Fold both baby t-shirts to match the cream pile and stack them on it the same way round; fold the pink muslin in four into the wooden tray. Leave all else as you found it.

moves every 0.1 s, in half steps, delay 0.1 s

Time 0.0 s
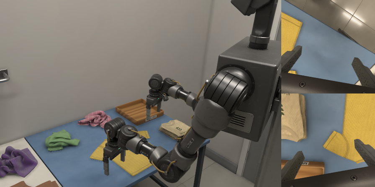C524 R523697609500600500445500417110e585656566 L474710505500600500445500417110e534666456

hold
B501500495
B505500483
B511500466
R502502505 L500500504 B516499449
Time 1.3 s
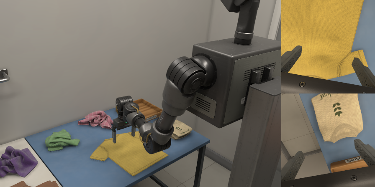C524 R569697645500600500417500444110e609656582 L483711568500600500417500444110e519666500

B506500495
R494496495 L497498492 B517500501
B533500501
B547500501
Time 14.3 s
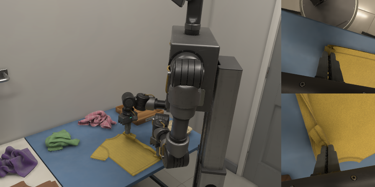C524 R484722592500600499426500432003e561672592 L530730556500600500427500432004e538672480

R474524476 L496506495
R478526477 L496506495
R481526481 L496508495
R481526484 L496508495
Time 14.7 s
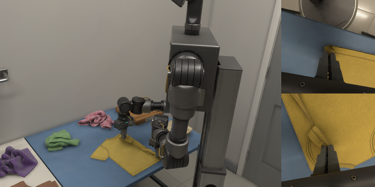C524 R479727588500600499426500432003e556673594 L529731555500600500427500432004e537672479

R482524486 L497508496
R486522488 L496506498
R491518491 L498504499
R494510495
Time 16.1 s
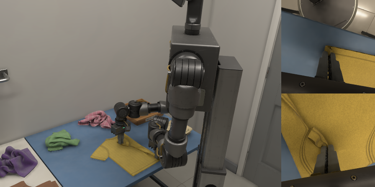C524 R476732585500600499426499432003e553673595 L528733554499600500426499432004e535672481

Le491496522
Le488496523
L498502499e485496524
R500500500503500499500 L498502499502500496500e489498517
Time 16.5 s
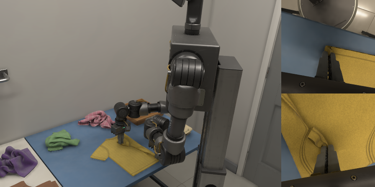C524 R476732585500600499426499432003e553673595 L528733554499600500426499433004e533671485

R498498499505500494500 L498500499507500490500
R498498499508500488500 L499498497513500484500
R498498499512500486500 L499498497515500481500
R498498499515500485500 L499498497519500476500
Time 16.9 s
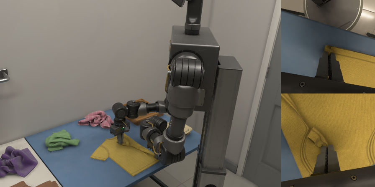C524 R476732585506600505427508433003e548673597 L528733554508599507427511433004e535671484

R498498499515500483500 L500498500523500473500
R498498499515500481500 L498498499524500472500
R498496499515500481500 L497496501524500472500
R497496496515500481500 L497496501525500470500e466502478
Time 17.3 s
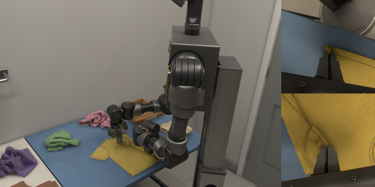C524 R476731585518597515428524434003e539672599 L528732554527594523431535437004e536672482

R499496497517500480500 L498496499525500470500e435500460
R497496496517500480500 L496496495524502472500e431498455
R496496498516500481500 L496494495523502473500e445496463
R496496498513500484500 L496494498522500475500e457496471
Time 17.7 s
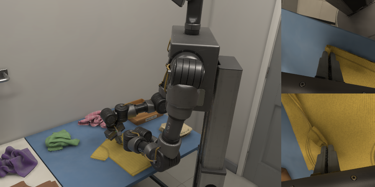C524 R475731584531591526433541438003e530670597 L527731553544582536440557445004e525672475

R498496499511500488500 L498496499518500478500e459496474
R499496497507500490500 L499496497514500482500e465494480
R499496497506500492500 L498496499508500488500
R497496496505500496521 L496496498505500494521e481496488
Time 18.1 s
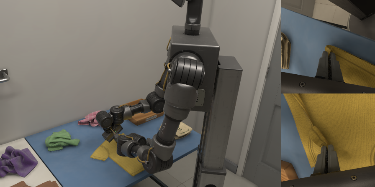C524 R475730584538587531436549441003e524668595 L527730553554572544447569451004e518670471

R497496496 L499496497e483498489
R497496496 L497496496e482496486
R496496495 L497494496e485496490
R494496495 L494494495e485496490
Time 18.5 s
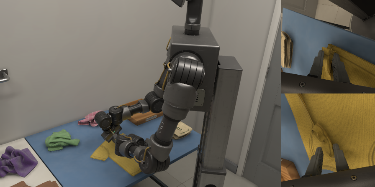C524 R474729583538586532437550441024e523667595 L526729553555571545448571452025e514670469

R492494494497500501500 L492492494496500503500e486496488
R489490490495500504500 L490490493495500506500e483494489
R487488486494500508500 L489488490493500510500e481494488
R485486485492500512500 L489486487489500512500e477492488
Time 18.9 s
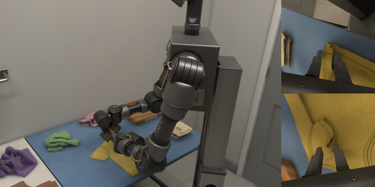C524 R472727581536588530435547440024e523667594 L524727551552574543446567449025e511669466

R485486485489500512500 L487486486488500514500e470490489
R483484485489500512500 L486484488487500516500e465488493
R483484485489500512500 L486486488488500514500e468490497
R485486485492500512500 L488488489488500514500e470490501
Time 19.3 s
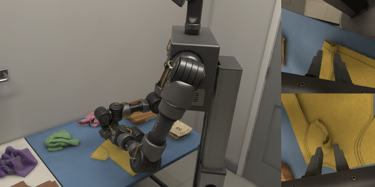C524 R468724578528593523432537437024e525668593 L522724549544582536439557444025e505667465

R489490490494500508500 L489492490490500511500e474490502
R493494492495500506500 L494494495494500508500e479492502
L496496498
hold
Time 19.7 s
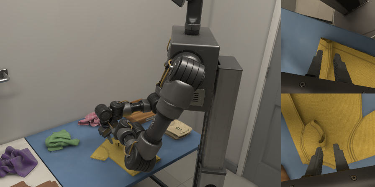C524 R467723576524595520430531436024e526669593 L520723547538587532436550441025e501665465

hold
L500500500
R501498503
R505500512499500502500 L504500502497500505500
R512500524495500504504 L506502505493500510504e491494513
R519502537493500510500 L509502509491500513500e480490521
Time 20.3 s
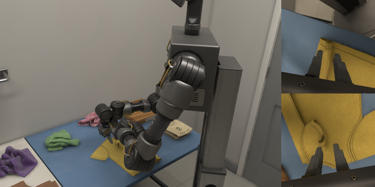C524 R467723578523595519430530435024e529669594 L520723547537588531435548441025e501665466

R524500544492500512500 L509504509489500517500e473488526
R526502550492502512500 L511506510488500519500e475488535
R524502549490502511500 L511504510487500520500e475486544
R524502549490502511500 L512506508487500520500e476484551
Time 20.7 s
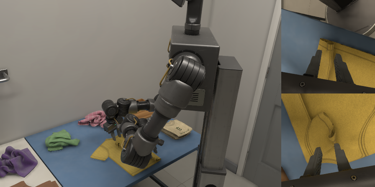C524 R472723587516598513427521434028e540672598 L522724549526593524430536438029e496662473

R524502549492500512500 L512506508488500519500e478484556
R521502542494500511500 L509506509489500517500e486486553
R519504537494500508500 L507506508489500517500e494488551
R514506530494500508500 L508508506491500513500e499490545
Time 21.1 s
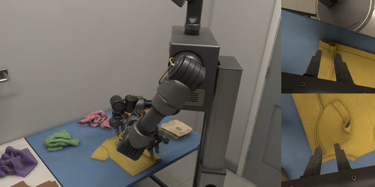C524 R477724596509599508426511434028e550673599 L524725551514598517427521435029e493660484

R512510524495500506500 L506510505494500512500e499492540
R509512522497500505500 L506512505494500512500e501492537
R510516521497500505500 L506514505494500512500e503492538
R510518521497500505500 L506514505494500511500e505492534
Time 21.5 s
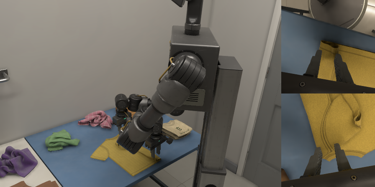C524 R479726601504600504426506433028e555673598 L526728552504599512425511434029e493658491

R509520518 L506514505495500509500e504494531
R508520515496500503500 L504512505495500509500e509496527
R505520512496500503500 L504512502495500509500e511498522
R504516509498500504500 L504510502
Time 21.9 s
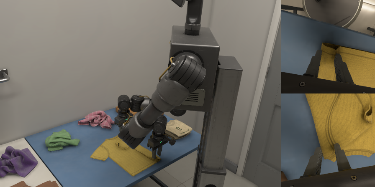C524 R481730605502600501425502433028e557673596 L527730553498600508425504434029e495657497

R503512508 L504508502498500504500
R503506506499500502500
hold
hold
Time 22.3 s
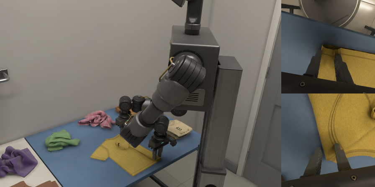C524 R481732606500600500425500433028e558673596 L527732553495600507425501434029e495657498

hold
R500500500
hold
R500502500
R500504500 L500502500
R500504500 L500504500
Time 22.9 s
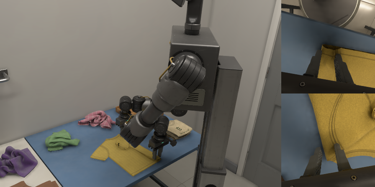C524 R481732606500600500425500433028e558673596 L527732554495600507425501434029e495657498

R500506500 L498506499
R500506500 L500506500
R500506500 L500506500
R500506500 L500504500
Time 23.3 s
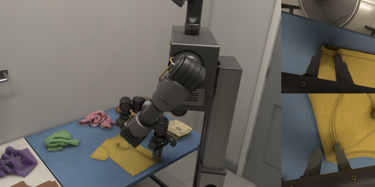C524 R481733606500600500425500433028e558673596 L527733553495600507425501434028e495657498

R500506500 L500504500
R500506500 L500506500
R500506500
R500506500
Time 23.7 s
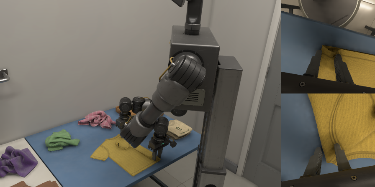C524 R481734606500600500425500433028e558673596 L527734554495600507425501434029e496657497

R500506500500500500496 L498502499500498500494
R498506499 L498504499
R499506497500500500496 L496504498500500500490
R497504496 L496504498
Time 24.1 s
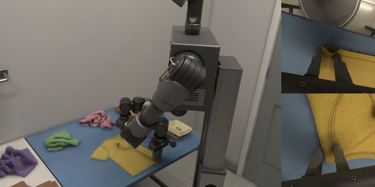C524 R481734606500600500426500433020e558673596 L527734553495600507425501433019e495657497

R497504496501500498496 L495504497500500500497
R497506496
R496506498501500498496 L494504495500500500495
R496506495 L494504495
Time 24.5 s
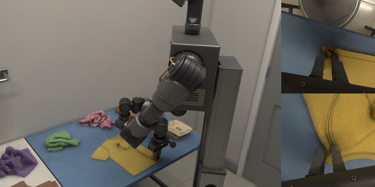C524 R480734605500600500425500433012e557673597 L526734553495600507425501434012e495657496

R497504496500500500496 L494504495500500500497
R496504495 L494504495
R496506495500500500493 L494504495
R496506495 L494504495
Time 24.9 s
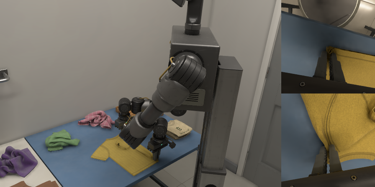C524 R480734605500600500425500433004e556673597 L526734552495600507425501434008e494657495

R496506495
L495504497
R498504499 L495504497
hold
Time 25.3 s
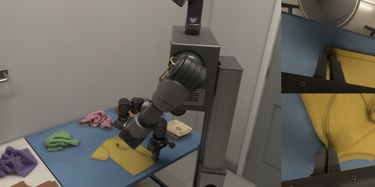C524 R479734604500600501425500433004e556673597 L525734552495600507425501434008e494657495

R498506499
hold
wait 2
L496502498
R495496497 L494496495
